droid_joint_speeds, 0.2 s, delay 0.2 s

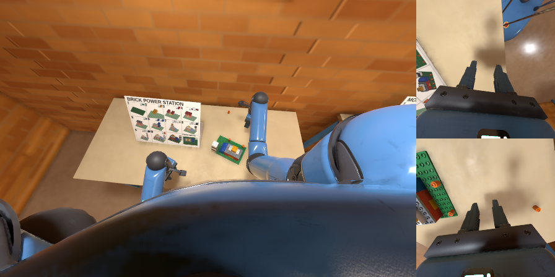R joints 20 14 92 0 -106 111, 494 -362 828, 0 1 -100, 75 -66 -1, 31. L joints -21 -21 133 0 -112 70, 280 139 854, 0 0 -100, -75 66 0, 40. Torso joints 678. Base. Camera 91 -14 1582, 42 -9 -90, -22 -98 0

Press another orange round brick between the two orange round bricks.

[0.34, 0.58, -0.87, 0.00, 0.29, -0.34, 0.67, 0.00, -0.01, 0.01, 0.00, 0.00, 0.00, 0.57, 0.000, 0.000, 0.000, 0.00]
